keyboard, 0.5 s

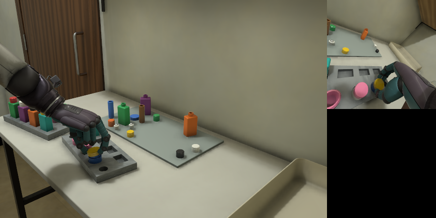R -178 376 672, 18 98 0, 98 -18 -8, 28, tips 15 24 124, 24 67 125, 6 67 125, -10 42 56, -22 42 51. Base. Camera 430, 0 37 93, 100 -1 0

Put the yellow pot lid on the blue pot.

> d1 f2 w1 i1 j8 x15
